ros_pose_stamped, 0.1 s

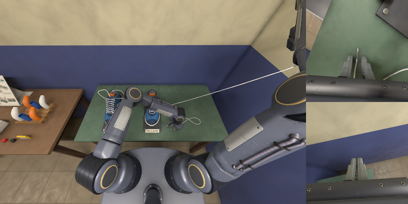R 396 -566 587, -9 -64 -77, -99 14 0, 3. L 365 -169 12, 0 0 -100, 89 46 0, 20. Base. Head 0 54. Camera 46 -2 802, 59 0 -81, 0 -100 0
right_pose: {position: {x: 0.3965, y: -0.5657, z: 0.5872}, orientation: {x: 0.617, y: -0.709, z: 0.224, w: 0.258}}
right_gripper: {position: 0.0027}
left_pose: {position: {x: 0.3646, y: -0.1695, z: 0.0122}, orientation: {x: 0.521, y: 0.853, z: 0.001, w: 0.001}}
left_gripper: {position: 0.0200}
base: {forward: 0.0000, left: 0.0000, turn_left: 0.000}
head: {pan: 0.000, tilt: 0.942}

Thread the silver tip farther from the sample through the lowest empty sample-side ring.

right_pose: {position: {x: 0.3965, y: -0.5660, z: 0.5871}, orientation: {x: 0.617, y: -0.709, z: 0.224, w: 0.259}}
right_gripper: {position: 0.0000}
left_pose: {position: {x: 0.3645, y: -0.1693, z: 0.0125}, orientation: {x: 0.521, y: 0.853, z: 0.001, w: 0.001}}
left_gripper: {position: 0.0000}
